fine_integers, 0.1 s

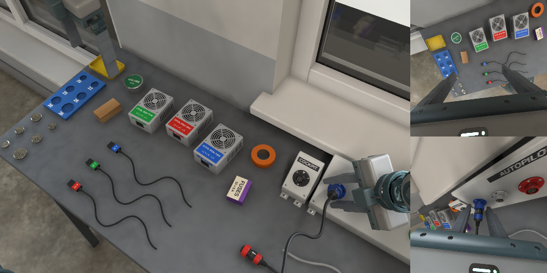R 672 -22 83, 8 54 -84, -41 -75 -52, 42. L 481 505 283, 0 0 -100, 0 -100 0, 128. Base. Camera 233 -140 858, 37 45 -81, 71 -70 -6
67196,-2212,8275,-25043,5703,647,4163,48105,50492,28252,31391,13,-23,12800,0,0,0

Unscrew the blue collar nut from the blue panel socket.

67187,-2224,8264,-22940,7459,839,4163,48108,50501,28230,31408,13,-30,12800,-9,22,4
